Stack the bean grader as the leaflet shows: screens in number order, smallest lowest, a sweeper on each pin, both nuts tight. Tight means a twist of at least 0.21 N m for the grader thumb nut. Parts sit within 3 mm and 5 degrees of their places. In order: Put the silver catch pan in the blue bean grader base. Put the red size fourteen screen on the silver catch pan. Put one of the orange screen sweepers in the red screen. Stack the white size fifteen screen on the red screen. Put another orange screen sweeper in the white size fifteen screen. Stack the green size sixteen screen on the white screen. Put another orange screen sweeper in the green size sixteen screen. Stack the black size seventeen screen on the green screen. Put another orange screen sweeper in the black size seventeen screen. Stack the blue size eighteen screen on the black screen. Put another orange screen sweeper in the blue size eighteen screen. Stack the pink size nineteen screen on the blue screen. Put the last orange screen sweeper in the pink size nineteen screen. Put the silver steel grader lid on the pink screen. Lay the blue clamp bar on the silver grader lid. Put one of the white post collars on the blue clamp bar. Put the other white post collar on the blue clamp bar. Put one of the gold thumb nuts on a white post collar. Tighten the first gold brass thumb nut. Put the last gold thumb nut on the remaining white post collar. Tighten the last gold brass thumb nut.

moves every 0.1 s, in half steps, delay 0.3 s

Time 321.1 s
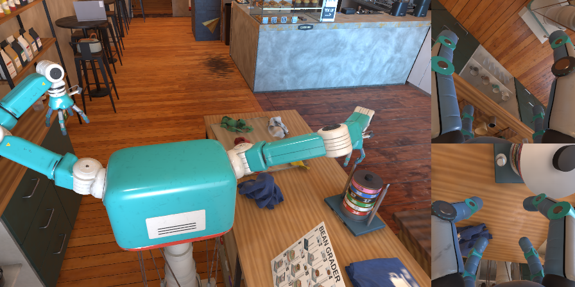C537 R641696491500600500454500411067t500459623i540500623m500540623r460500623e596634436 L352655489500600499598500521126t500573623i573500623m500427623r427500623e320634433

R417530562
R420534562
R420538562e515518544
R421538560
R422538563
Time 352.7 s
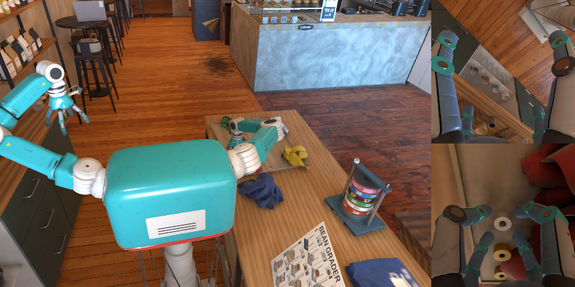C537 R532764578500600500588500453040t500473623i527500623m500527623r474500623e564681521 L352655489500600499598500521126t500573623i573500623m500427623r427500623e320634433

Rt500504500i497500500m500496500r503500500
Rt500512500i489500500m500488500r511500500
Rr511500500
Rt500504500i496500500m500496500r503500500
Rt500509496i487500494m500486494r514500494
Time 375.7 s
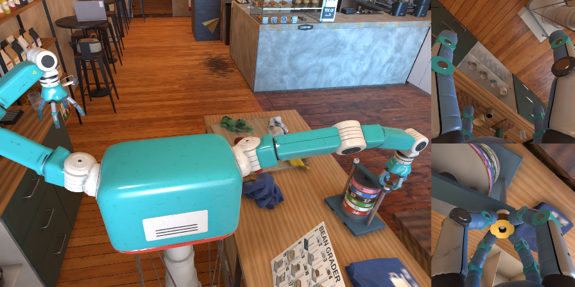C537 R674698453500600500498500400020t500482620i516500620m500516620r483500620e606631436 L356640478501600499598500520126t500573623i573500623m500427623r427500623e323619423

R503502499499612502500
R504502497499612502500
R504502497499612502500
R504502497498610499500
R504502497498610499500
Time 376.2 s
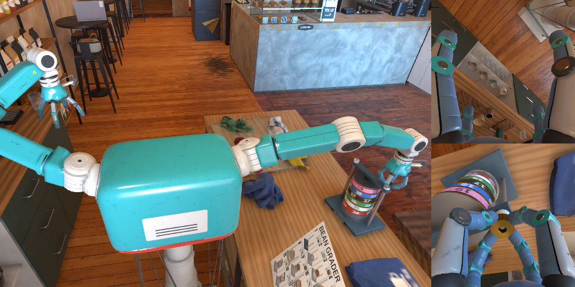C537 R674698453500600500417500444020t500483620i516500620m500516620r483500620e605629439 L355640478501600499598500520126t500573623i573500623m500427623r427500623e323619423

R504502497499612502500
R504502497499612502500e500502504
R504502497499612502500m500465473r536500471
R504502497499612502500
R505502496497612501500
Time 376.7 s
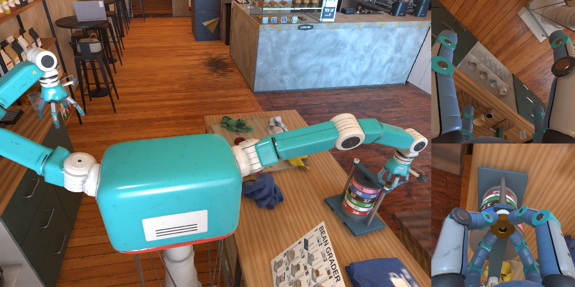C537 R674698453500600500410500543020t500483620i516500620m500517620r483500620e605628441 L355640478501600499598500520126t500573623i573500623m500427623r427500623e323619423

R503502495497612501500
R503502495500610500500
R503502495500610500500
R503502495499612502500
R503502495499612502500
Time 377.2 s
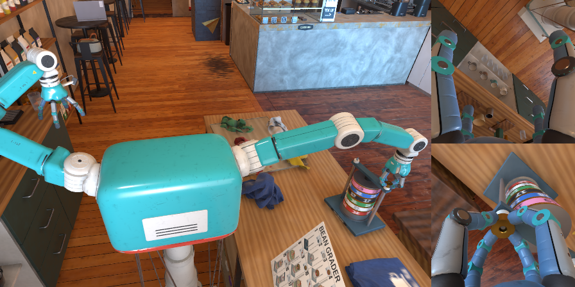C537 R674698453500600500492500600020t500483620i517500620m500517620r483500620e605628442 L355640478501600499598500520126t500573623i573500623m500427623r427500623e323620423

R503502495497604501500
R503502495497566501500
R503502495500524500500
hold
hold
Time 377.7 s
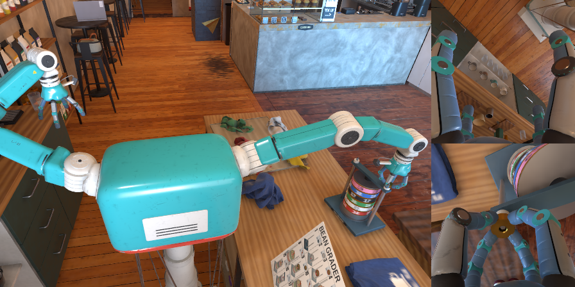C537 R674698453500600500580499560020t500483620i517500620m500516620r483500620e605628444 L356640478501600499598500520126t500573623i573500623m500427623r427500623e323620423

Rt500514492i480500488m500480489r520500488
Rt500499500i499500500m500499500r501500500
Rt500499500i501500500m500501500r499500500
Rt500498500i502500500m500502500r498500500
Rt500497500i502500500m500503500r497500500
Rt500494501i506500501m500507501r493500501
Rt500492502i508500502m500510502r491500502
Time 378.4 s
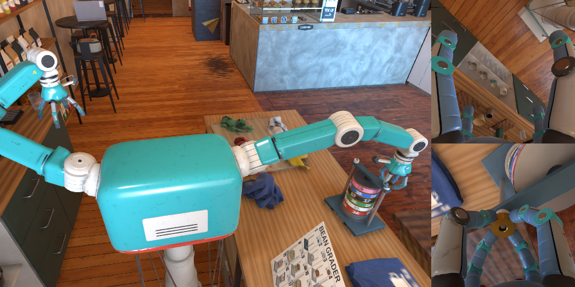C537 R675698453501600501586499551024t500480621i520500621m500518621r482500620e605628444 L356640478500600499598500520126t500573623i573500623m500427623r427500623e323620423

Ri509500502r492500502
Rt500496501i505500501
Rt500498501m500503501r497500501
R500498500500476500500r498500501
R500498500500432500500
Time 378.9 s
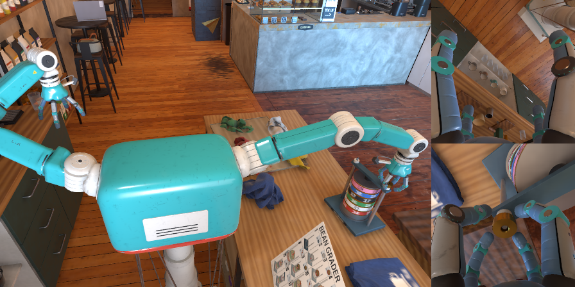C537 R675699453501600500586499551042t500472622i529500623m500528622r473500622e605628444 L356640478500600499598500520126t500573623i573500623m500427623r427500623e323620423

R498498499500402500500t500499500
R500498500503392499500
R501498498503390499500
R500498500501390498500
R500498500501392498500
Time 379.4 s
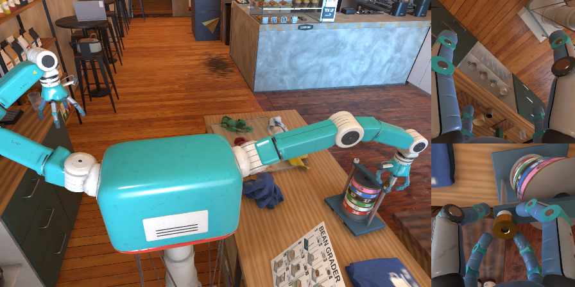C537 R675699453500600500547500588046t500470623i530500623m500530623r470500623e605628444 L356640478500600499598500520126t500573623i573500623m500427623r427500623e323620423

R500498500500392500500
R501498498500390500500
R501498498501390498500
R500498500501392498500
R500496500503392499500
